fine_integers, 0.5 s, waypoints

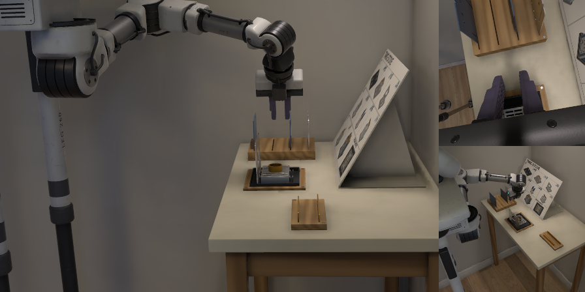R 633 347 142, -6 49 -87, 99 12 0, 22. Base. Camera 893 -1410 495, -23 95 -24, 97 22 -5
63298,34654,14155,-18028,-20307,-4701,2169,0,0,0

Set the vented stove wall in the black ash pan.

68439,49265,12545,-17964,-20095,-4840,2169,-3,-27,-1
